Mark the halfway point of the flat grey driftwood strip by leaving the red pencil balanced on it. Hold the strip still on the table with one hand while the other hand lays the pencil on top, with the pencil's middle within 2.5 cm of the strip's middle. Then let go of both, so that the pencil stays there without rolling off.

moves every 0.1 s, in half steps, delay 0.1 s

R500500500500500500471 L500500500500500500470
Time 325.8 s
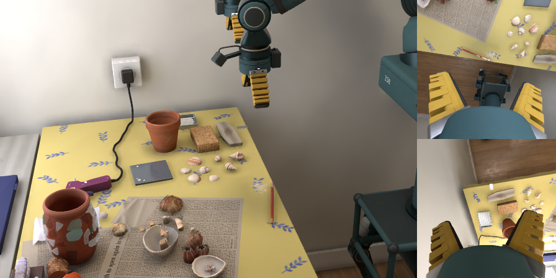C528 R513638666500600500515500401087e586551685 L519641567500600500485500599087e597558564

R498506499500496500500 L501504498500502500500
R496514498500488500500 L502512496500506500500
R494522499500480500500 L506524494500512500500
R490530497500472500500 L507532492500518500500
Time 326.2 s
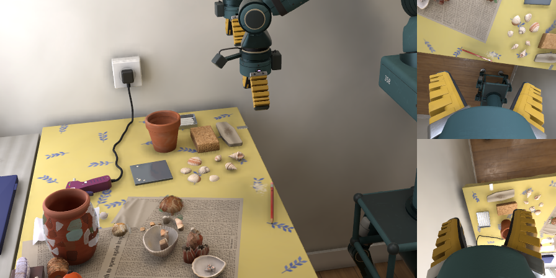C528 R512640666500600500521500402063e586552685 L520643567500600500488500599082e596558564

R489538496499466502500 L508538489500520500500
R487542495499464502500 L509540487500522500500
R488542498500462500500 L509542487500522500500
R487542495498462499500 L511542488500522500500
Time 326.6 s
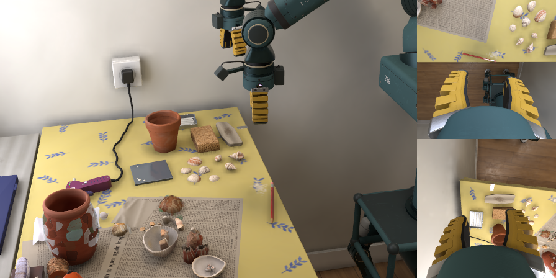C528 R510646666500600500541500409059e581556686 L521650565500600500501500600058e595560561

R487542495497462501500 L508542489500522500500
R487544495499462502500 L508542489500524500500
R486544497499462502500 L509542487500524500500
R487542495500462500500 L509542487500522500500
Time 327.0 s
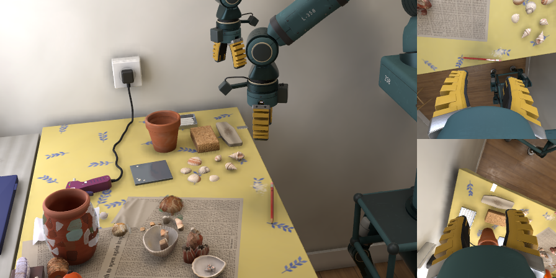C528 R507657664500600499568499426059e576563686 L523660562500600500520500598058e594564559

R489542496500462500500 L510542490500522500500
R489542496499462502500 L510542490500524500500
R489544499499462502500 L508542489500522500500
R489544494499460502500 L508544489500522500500
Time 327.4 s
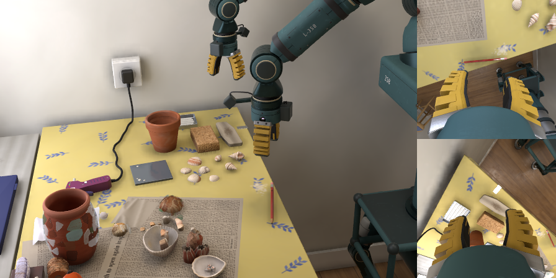C528 R504666664500600498586499448059e572570687 L526669559500600500536500593058e592567556

R489544496500462500500 L508544489500522500500
R490542497500462500500 L508542490500522500500
R492544498499462502500 L507544492500524500500
R492544498497462501500 L506544494500524500500
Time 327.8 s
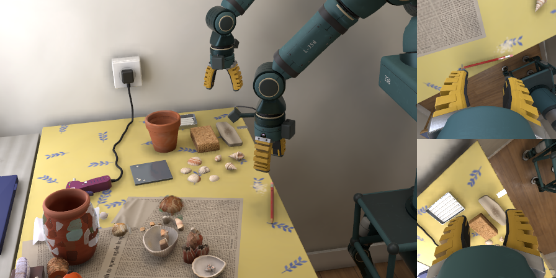C528 R502675663500600498597499475059e567577688 L527678557500600500551500586058e590572553

R490544497497462501500 L504544493500522500500
R492546498499462502500 L504544493500522500500
R495544497499462502500 L505544496500524500500
R496544500500462500500 L505544496502522501500
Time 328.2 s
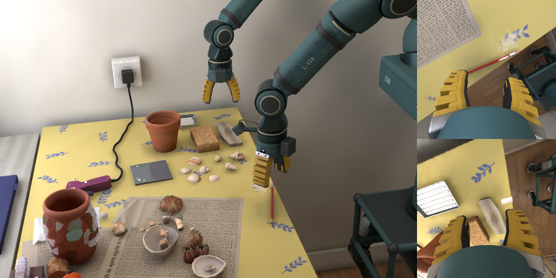C528 R500685662500600497600500503059e564585689 L528688556501600500565500576058e588578551

R496542498500466500500 L502544496500518500500
R498540499500470500500 L499542497499514502500
R498538499499480502500 L501536498
R498538499 L503528499500502500500
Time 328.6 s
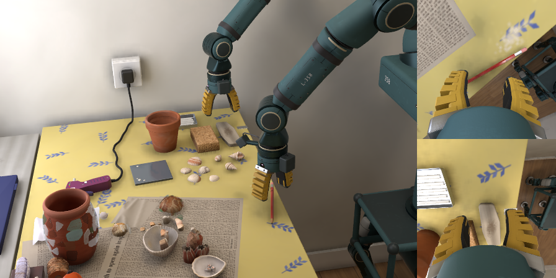C528 R500693662502600497597499525059e561593690 L528696555500600500574500568058e585585549

R501530498500498500500 L502518501
R500514500
L500500500
hold
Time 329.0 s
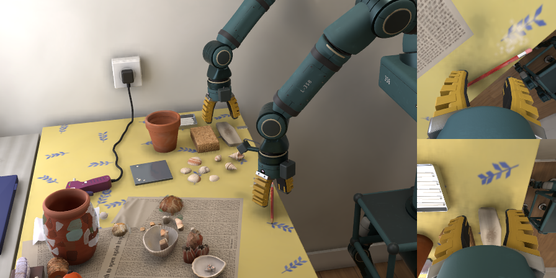C528 R500699662501600497596500529059e560598689 L529700555500600500574500567058e584588549

hold
R501506503 L499506502
R503516504 L498516504
R503524504 L498524504500502500500
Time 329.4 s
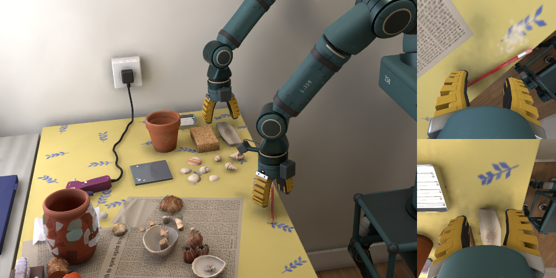C528 R500699662501600497596500529059e560598689 L529701555500600500574500567058e584588549

R499526502 L498524504
R499520502 L499518502
R500516500 L500514500
R500510500 L502512501
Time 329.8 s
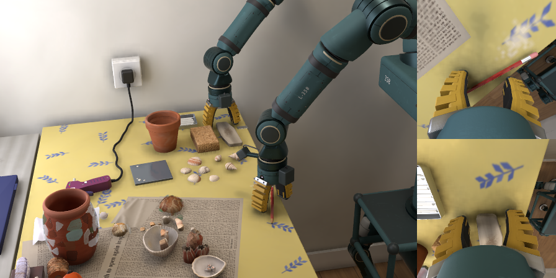C528 R500704663501600497596500529059e559601689 L528705556500600500575500566058e582591550

hold
L500512500
hold
hold
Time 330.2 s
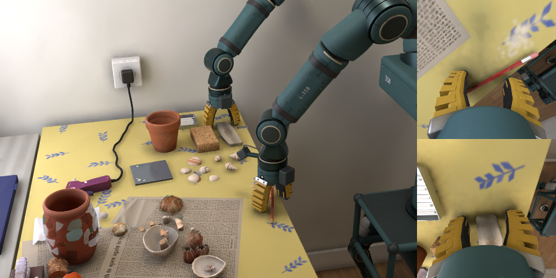C528 R500705663501600497596500529059e559602689 L528705556500600500575501566058e582591550

hold
R497500501500500500490 L502506501501488498503
R497496501500500500490 L502502501501474498500
R500496500500500500467 L502502501500466500500
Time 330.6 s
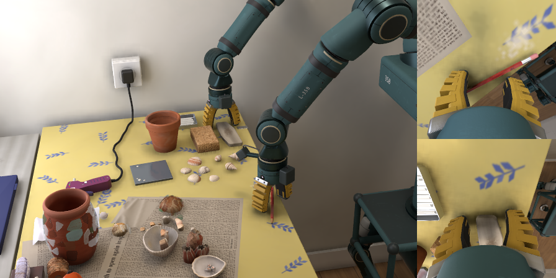C528 R500705663501600497596500529059e559602689 L528705556500600500571500570058e582591550

L500502500500462500500
L499502502500468500500
hold
hold
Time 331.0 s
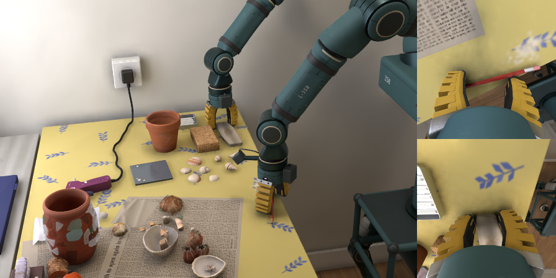C528 R500704663501600497596500529037e559601689 L529705556500600500553500585063e582590552

hold
L500500500500488500500
R500502500500500500492 L498500499500478500500
L498500499500470500500
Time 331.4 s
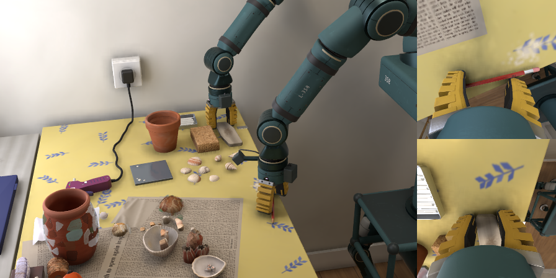C528 R500704663501600497596500529036e559601689 L529705556500600500548500588064e581590553

R498502499500500500504 L500500500500464500500
L500500500500462500500
R500502500 L500500500500462500500
L500500500500464500500
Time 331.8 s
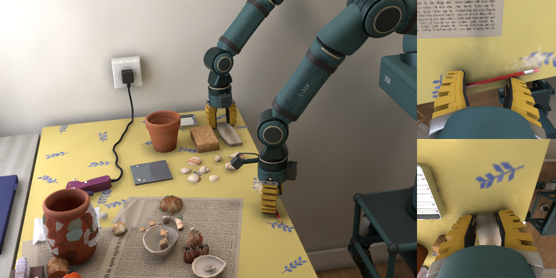C528 R500704662501600497596500529036e559601689 L528705556500600500524500597064e581590555

L502500501500464500497
L500500500500462500497
L500502500500464500500
L500502500500464500508
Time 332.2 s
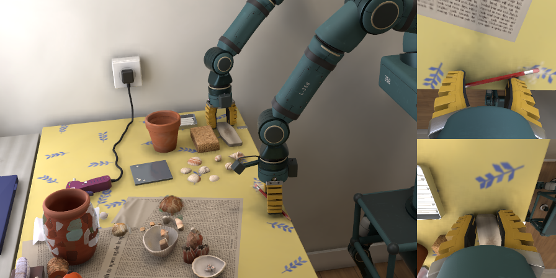C528 R500704663501600497596500529036e559601689 L529705556500600500496500600064e580589558

L500502500500462500500
L500500500500462500500
L500502500500464500500
L499502502500464500500
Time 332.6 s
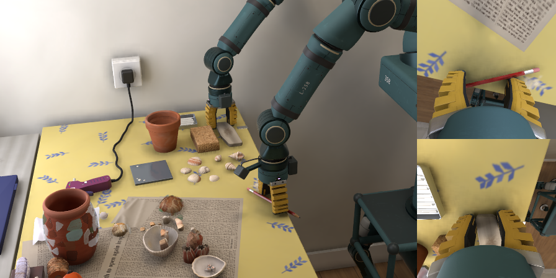C528 R500704663501600497596500529036e559601689 L529705556500600500469500595063e579588560

L500500500500462500500
L500500500500462500500
L502502501500462500500
L500502500500466500500
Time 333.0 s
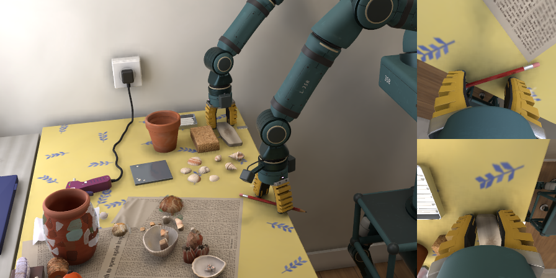C528 R500704663501600497596500529036e559601689 L529705556500600500444500583063e579588563

L500500500500470500500
L500500500500474500500
L499500502500482500500
L500498500500498500500
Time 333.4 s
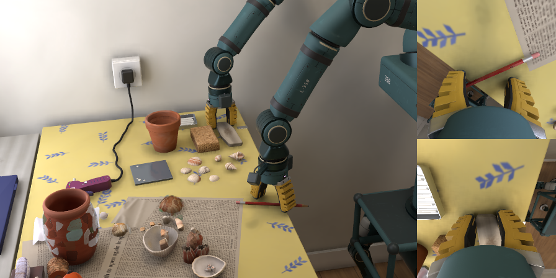C528 R500704662501600497596500529036e559601689 L529705556500600500429500571063e578588565

L500496500500516500500
L501490498500528500500
L501484498500534500500
L505482498501538503500
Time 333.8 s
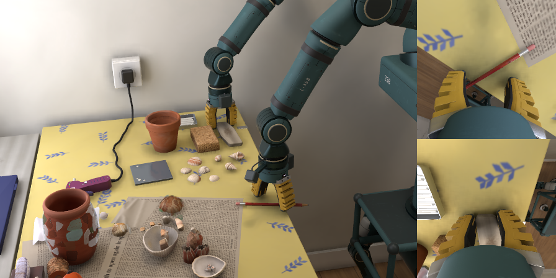C528 R500704662501600497596500529036e559601689 L529703556500600500437500578063e579587565

L513484498499538506500
L519488494498538508500
L522490494498540508500
L523494492499538506500
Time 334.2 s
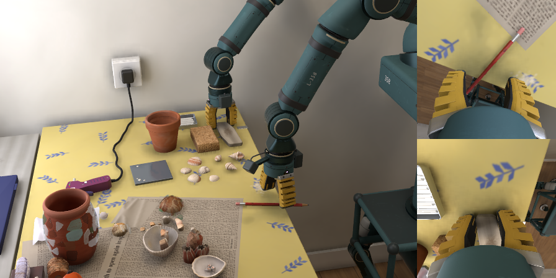C528 R500704663501600497596500529036e559601689 L532700555495600500462499592063e581582561

L522496494499538506500
L523496495501538507500
L524496493500538509500
L524498493498538508500
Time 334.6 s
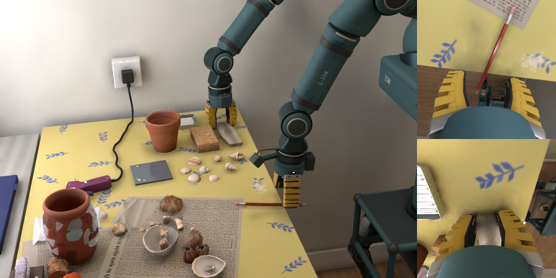C528 R500704663501600497596500529036e559601689 L537699554490599501490498599063e585579556

L523500492498538508500
L520500493499536506500
L519500494500532504500
L515502497500524504500
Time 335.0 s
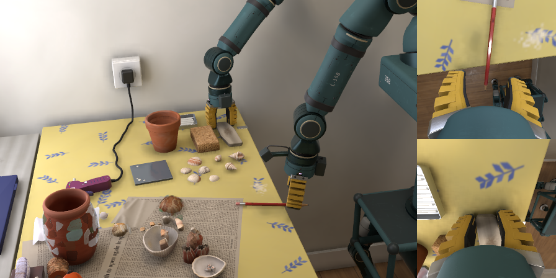C528 R500704662501600497596500529036e559601689 L541699552485599503517499599063e589576551

L511502497500518504500
hold
L501500498500504500500
L500500500
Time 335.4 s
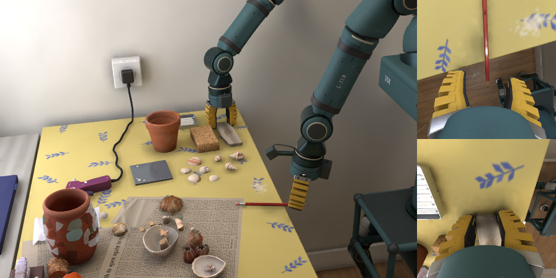C528 R500704662501600497596500529036e559601689 L544699552483598505528500596063e590576547

hold
L500500500500498500460
L496502503500488500460
L494502503500478500460
L494502503500476500500
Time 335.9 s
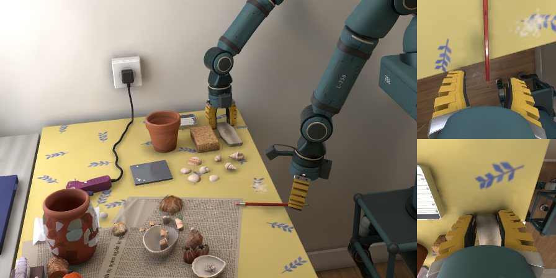C528 R500704662501600497596500529036e559601689 L543699552483598504525500597063e590576548

L494504503500476500468
L496508503500484500500
L499512502
L500516500
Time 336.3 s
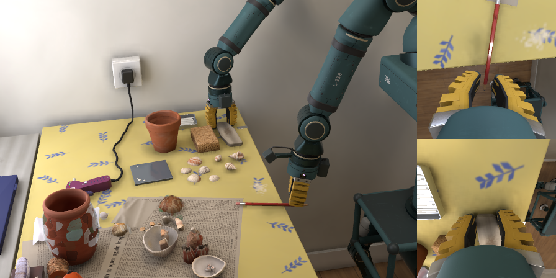C528 R500704662501600497596500529036e559601689 L542700553483598502509500600023e588576553

L500518500
L500518500
L500518500
L500514500
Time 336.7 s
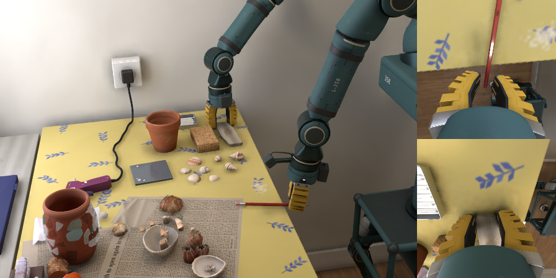C528 R500704662501600497596500529036e559601689 L542703553483598502509500600023e586579553

L500508500
L500504500
hold
hold
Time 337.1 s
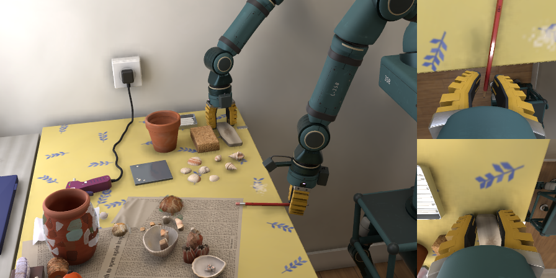C528 R500704662501600497596500529036e559601689 L542706553483598502509500600023e585581553

hold
L500500500500500500476
hold
hold
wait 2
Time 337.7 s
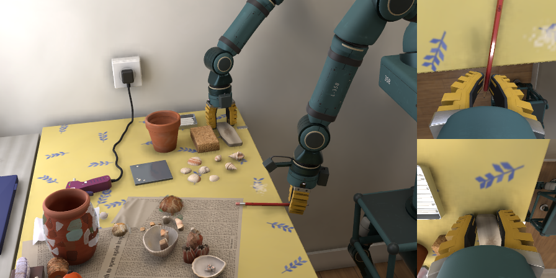C528 R500704662501600497596500529036e559601689 L542706553483598502509500600006e585581553

hold
hold
hold
L498486504
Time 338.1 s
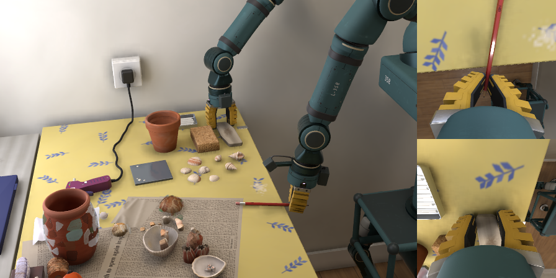C528 R500704662501600497596500529036e559601689 L542706553482598502509500600004e585581553

L496470507500502500500
L489452519500506500500
L483446534499512497500
L477454547499524497500
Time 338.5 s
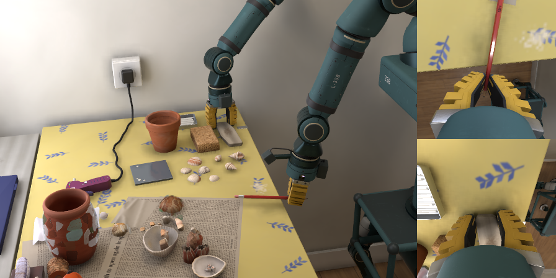C528 R500704662501600497596500529036e559601689 L541700554482598502511500599004e587576554

L475464555498534499500
L473472558498538499500
L473480558499536497500
L471486562499538497500
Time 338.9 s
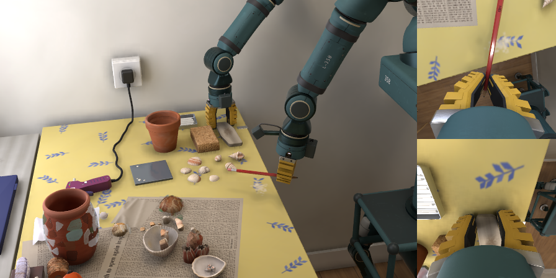C528 R500704662501600497596500529036e559601689 L536692565484599504532501595004e588572557

L473490562498538499500
L473492562498538499500
L472494564498538499500
L473498562499536497500
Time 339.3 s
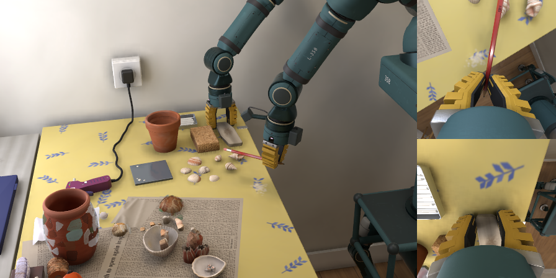C528 R500704662501600497596500529036e559601689 L530689579488599507558501582004e586574561

L473500562499538497500
L472504564498538499500
L473506562498538499500
L473506565498538499500
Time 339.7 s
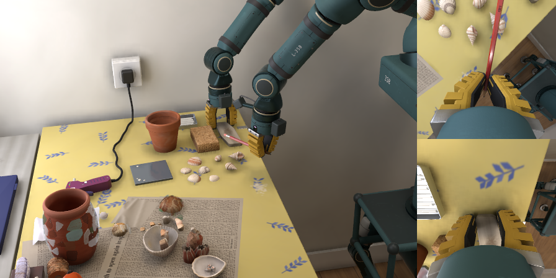C528 R500704662501600497596500529036e559601689 L524689592492599509578501563004e582579565

L473506562498538499500
L473510565499538497500
L472512567499534497500
L469518581500522500500
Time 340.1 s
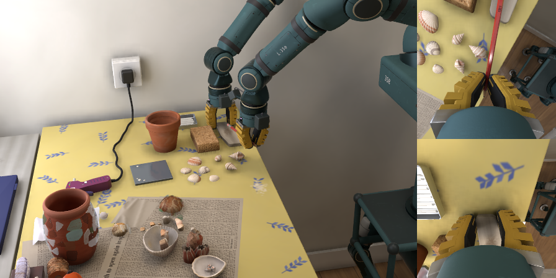C528 R500704662501600497596500529036e559601689 L519690606496599509592500539004e577587571

L465522593
L469526586
L475526575
L482522554
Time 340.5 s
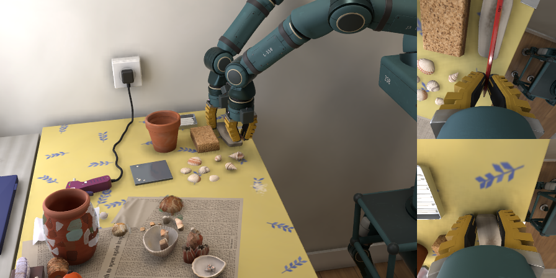C528 R500704662501600497596500529036e559601689 L512695624497600510596500529004e573597584

L490516535
L493508517500500500500
hold
L500500500
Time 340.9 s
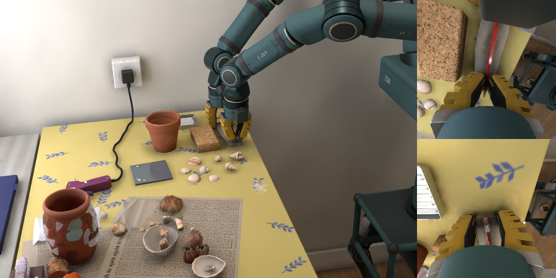C528 R500704662501600497596500529036e559601689 L509698632497600509596500529004e572604591

hold
L500502500
L500508500
L500516500
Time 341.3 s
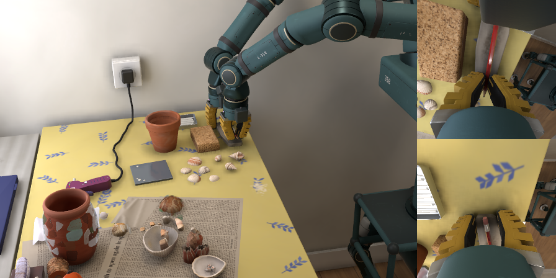C528 R500704662501600497596500529036e559601689 L509698632497600509596500529004e572604591

L498516499
L498512499
hold
hold
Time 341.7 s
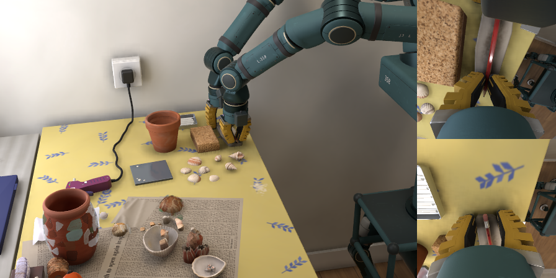C528 R500704663501600497596500529036e559601689 L509701632497599510596500529004e571606591

hold
L500502500498500499518
hold
hold
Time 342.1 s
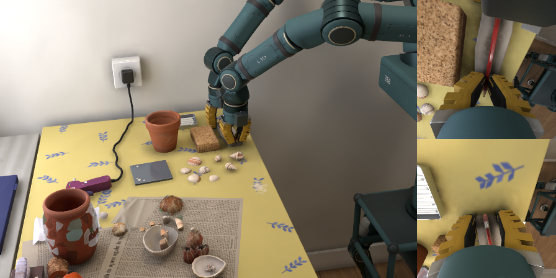C528 R500704662501600497596500529036e559601689 L509701632497600509596500529004e571606591

hold
hold
hold
L500498500
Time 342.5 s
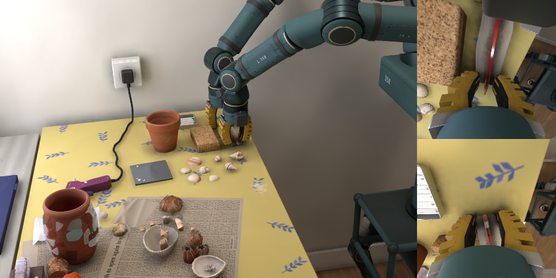C528 R500704663501600497596500529036e559601689 L509701632498600509596500529025e571606592

L500490500
L501476498
L501460494
L503456490
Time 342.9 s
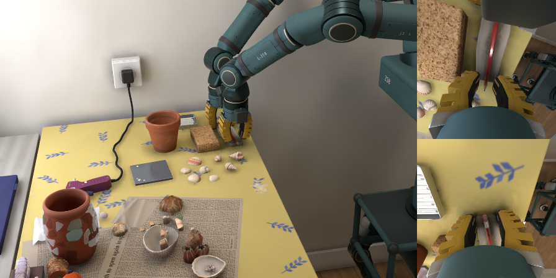C528 R500704663501600497596500529036e559601689 L509698632497600509596500529025e572604591

L503458486
L504472489
L501488494
L501498498
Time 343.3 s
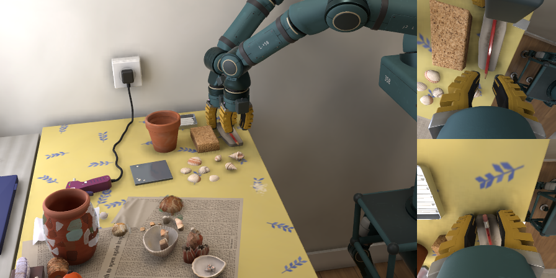C528 R500704663501600497596500529036e559601689 L510690629497600509596500529025e573597588

hold
hold
R499502502500500500528 L501488494500500500540
L505474487500500500540
R500502500 L512460479500500500540e508466473
